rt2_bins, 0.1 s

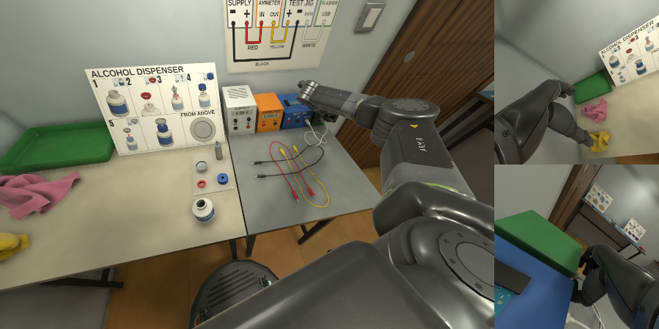R 528 -622 42, 1 -23 -97, -18 -96 22, 16, tips 17 25 107, 17 68 107, 7 44 74, -10 41 65, -22 39 58. L 462 383 479, 0 0 -100, -100 0 0, 96, tips 15 12 123, 21 -106 124, 4 -106 125, -13 -107 122, -28 -104 102. Base. Head -24 48. Camera 102 -32 513, 55 -27 -79, -40 -92 3

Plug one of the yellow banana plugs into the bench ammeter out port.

0 117 133 141 128 128 128 211 128 128 128 128 128 128 128 128 128 128 128 128 128 128 128 128 128 128 128 128 128 0 128 128 128 128 128 128 128 128 128 128 128 128 128 128 128 128 128 128 128 128
